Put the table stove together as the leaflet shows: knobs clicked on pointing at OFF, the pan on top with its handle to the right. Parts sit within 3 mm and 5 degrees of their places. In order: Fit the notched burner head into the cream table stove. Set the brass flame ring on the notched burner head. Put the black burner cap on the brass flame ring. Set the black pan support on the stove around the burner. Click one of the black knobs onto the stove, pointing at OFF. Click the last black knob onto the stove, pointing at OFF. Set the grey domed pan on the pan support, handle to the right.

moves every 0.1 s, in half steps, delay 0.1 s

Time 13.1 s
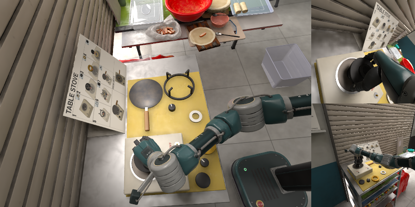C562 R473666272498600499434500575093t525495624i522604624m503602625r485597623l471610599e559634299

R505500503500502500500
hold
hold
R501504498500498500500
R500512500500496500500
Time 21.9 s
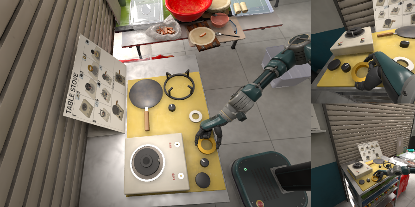C562 R535689290487566426402501519046t515506624i515591625m506544566r490541558l478540553e630643371

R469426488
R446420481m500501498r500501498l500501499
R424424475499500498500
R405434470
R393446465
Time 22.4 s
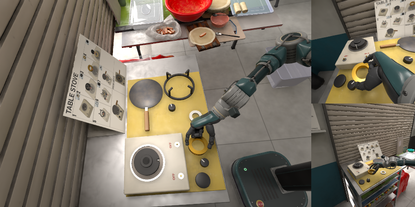C562 R519671285488566426402502518033t515514624i516580626m506545564r490542556l478542551e614642368

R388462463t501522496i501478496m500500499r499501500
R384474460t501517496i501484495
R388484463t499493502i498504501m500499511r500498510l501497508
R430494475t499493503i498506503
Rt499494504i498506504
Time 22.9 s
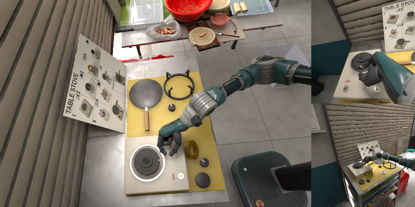C562 R492665277488566426402503518006t516532622i516562623m506543568r490541561l479539555e593648352

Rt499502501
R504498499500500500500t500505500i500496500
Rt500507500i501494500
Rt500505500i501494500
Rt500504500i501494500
